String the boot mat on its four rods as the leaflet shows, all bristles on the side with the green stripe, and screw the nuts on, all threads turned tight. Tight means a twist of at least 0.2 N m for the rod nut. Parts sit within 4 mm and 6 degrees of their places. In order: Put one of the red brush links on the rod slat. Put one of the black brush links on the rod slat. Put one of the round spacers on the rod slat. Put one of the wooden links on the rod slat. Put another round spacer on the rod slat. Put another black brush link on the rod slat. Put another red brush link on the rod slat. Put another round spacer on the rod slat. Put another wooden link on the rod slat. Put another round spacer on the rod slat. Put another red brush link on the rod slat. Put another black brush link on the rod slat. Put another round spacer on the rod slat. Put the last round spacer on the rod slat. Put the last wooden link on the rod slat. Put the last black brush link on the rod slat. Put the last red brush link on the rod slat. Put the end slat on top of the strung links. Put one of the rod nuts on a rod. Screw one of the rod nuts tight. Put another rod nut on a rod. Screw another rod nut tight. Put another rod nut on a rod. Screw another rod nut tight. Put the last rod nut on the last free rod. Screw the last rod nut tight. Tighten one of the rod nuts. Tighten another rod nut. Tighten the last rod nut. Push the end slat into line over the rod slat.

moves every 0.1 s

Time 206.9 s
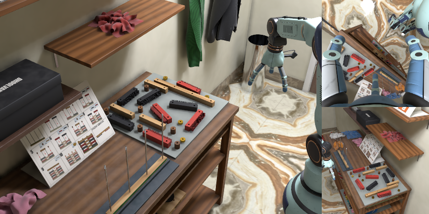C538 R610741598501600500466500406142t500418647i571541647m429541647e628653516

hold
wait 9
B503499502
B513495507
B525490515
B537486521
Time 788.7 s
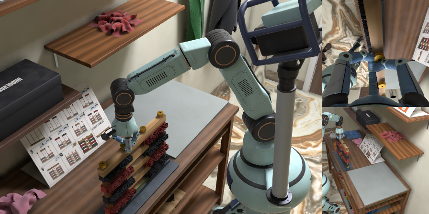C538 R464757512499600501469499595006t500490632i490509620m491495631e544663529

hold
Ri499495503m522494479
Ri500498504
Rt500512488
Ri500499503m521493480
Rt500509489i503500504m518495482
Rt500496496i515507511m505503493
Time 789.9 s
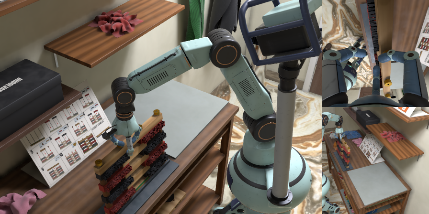C538 R465756512499600500469499595037t500469633i515509625m474518632e545662529

R498505500t500502499i526514509m500498500
Ri525513510m502498500
Rt500502500i525513511m502498500
Rt500502500i526513511
Ri526512512m501498500
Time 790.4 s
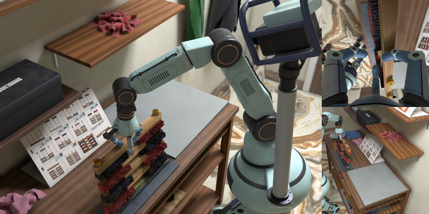C538 R465756512499600500470499595038t500472632i520513627m475516632e545662529

Ri527512512
Rt500501500i528512512
Ri528512512m501499500
hold
Rt500501500i527511510
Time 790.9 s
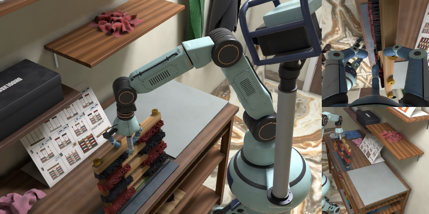C538 R465756512498600501469499595047t500473632i537516638m476514632e546662529

Ri520512507
Ri505504502
Ri498501501
Ri492498500
Ri488496499
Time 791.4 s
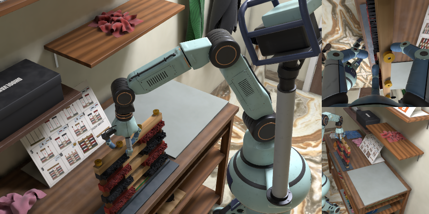C538 R464756512499600500469499595051t500474632i543520638m477514632e545663529

Ri485495498
Ri483495496
Ri485496496
Ri488498496
Ri495499497
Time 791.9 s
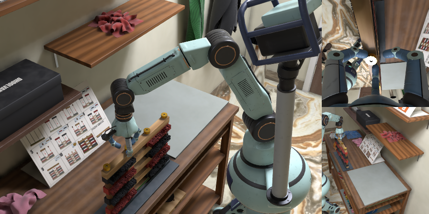C538 R464757512500600500469500595038t500473633i523514634m477514632e544663529

Ri499500499
Ri502500500
hold
hold
hold
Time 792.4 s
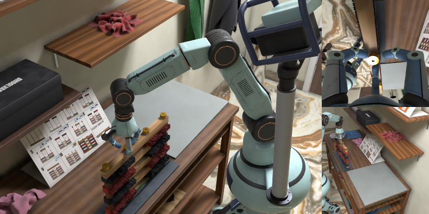C538 R464757512500600500469500595037t500473632i523513633m477514632e544663529

Rt500493503i508505505m492504505
Rt500491504
hold
Rm495503503
Rm495502502
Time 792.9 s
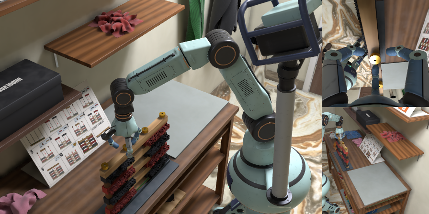C538 R464757512500600500469500595053t500465636i530518638m472517636e544663529

Ri501500500m495502503
Rm494503503
hold
Rt500499501m494503503
Rm494503503
Rm494503503
R500501500m493503503
R500498500500501500500
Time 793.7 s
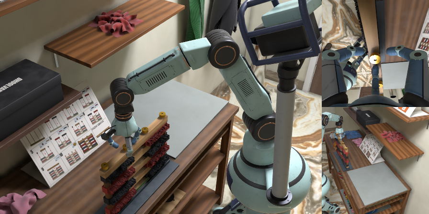C538 R464756512500600500469500595055t500464638i531518638m469518637e544663529

R501493501
R501487501
R500483500m503499499
R500483500m504498498
R500486500m504498498
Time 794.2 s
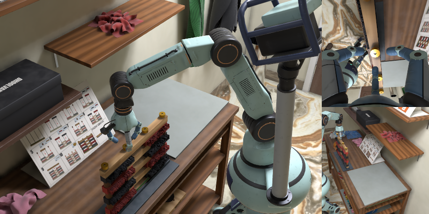C538 R464749512500600500470499595058t500464638i531518638m466519639e546662529

R501490500m503499499
R501495500
R500498500
hold
hold
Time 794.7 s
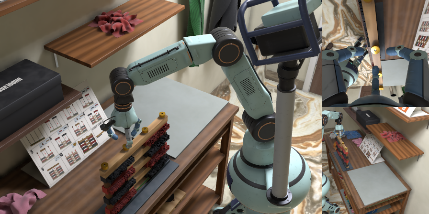C538 R464746512500600500470499595056t500464637i531518638m469518638e547661530

hold
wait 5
R500497500t500498503i506503507m494503507
R501493500t500482509i516509509m484509509
R502486499t500478509i519511508m480511508
R505481498t500482505i515508503
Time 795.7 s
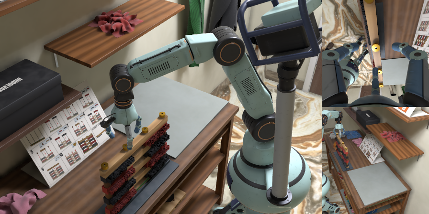C538 R465742512500600500470499595093t500446646i547527647m453527647e548661530

R513479496
R521478493t500497500i503502500
R528479490t500498500
R534483488
R537484487
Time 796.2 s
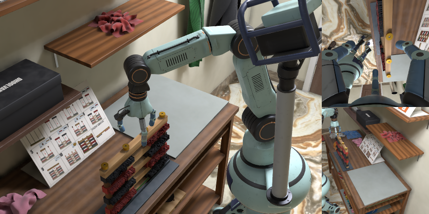C538 R479731507499600501470499595104t500440647i552530647m448530647e561655531

R537483486
R533485488499500499500
R528488490
R519492493
R511495496
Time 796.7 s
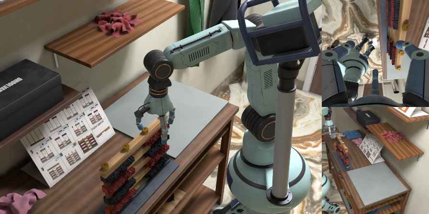C538 R494724502499600500470500595104t500440647i552530647m448530647e574652535

R505498498
hold
hold
hold
hold
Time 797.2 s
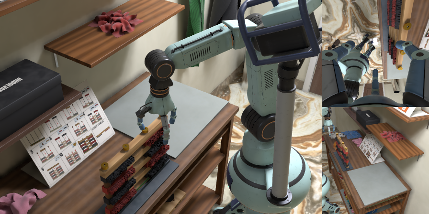C538 R495724502500600500470500595104t500440647i552530647m448530647e575652535

hold
hold
hold
hold
hold
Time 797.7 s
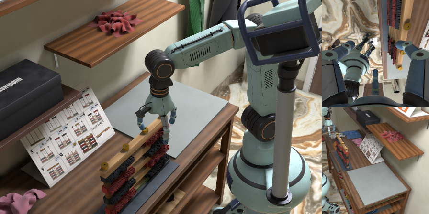C538 R495724502500600500470500595104t500440647i552530647m448530647e575652535

done
